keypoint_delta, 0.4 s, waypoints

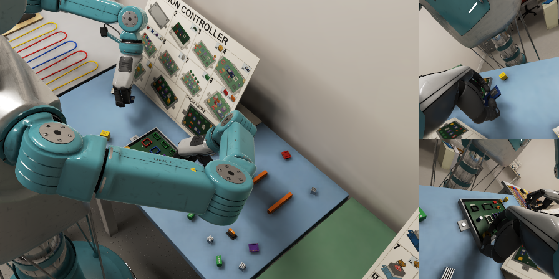R -33 1097 781, -2 100 1, -94 -2 35, 4, tips 17 33 106, 18 60 109, 7 44 67. L -216 1037 968, -1 100 -2, 13 3 99, 10, tips 17 -28 107, 18 -62 108, 6 -44 68. Base. Camera 1917, 1 78 63, 100 -1 0

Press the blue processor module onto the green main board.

R501501499495500501505500501t502517491i504481488m500500497 L500500500499500490502500510t499498498i501505497m500500501 B500500500
